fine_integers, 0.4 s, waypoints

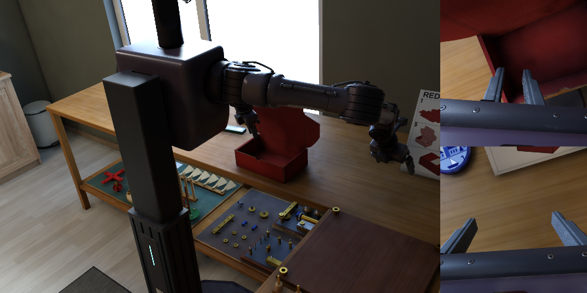R 559 -481 873, 46 -8 -88, -18 -98 0, 110. L 458 38 917, 29 -1 -96, -47 -88 -13, 26. Base. Camera -709 -894 1723, 63 60 -49, 64 -76 -12
55894,-48092,87329,29942,-2656,7503,11000,45850,3806,91709,-29506,7630,-4411,2624,0,0,0

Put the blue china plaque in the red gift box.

55850,-48159,87291,29939,-2663,7496,11000,45849,3776,91699,-29492,7634,-4409,2624,1789,-241,979
